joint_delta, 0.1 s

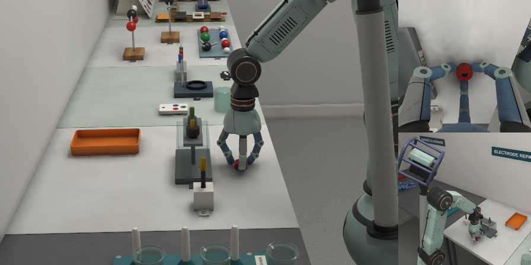R joints -34 0 129 -10 42 -145, 269 188 17, 1 0 -100, -99 -11 -1, 36, tips 0 -27 146, 21 12 145, -23 12 145. Torso joints 150. Base. Camera -434 1325 706, 54 -73 -41, -81 -59 -1

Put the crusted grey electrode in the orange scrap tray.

R501500501500499499505t500498501i503502500m498502501 B500500500
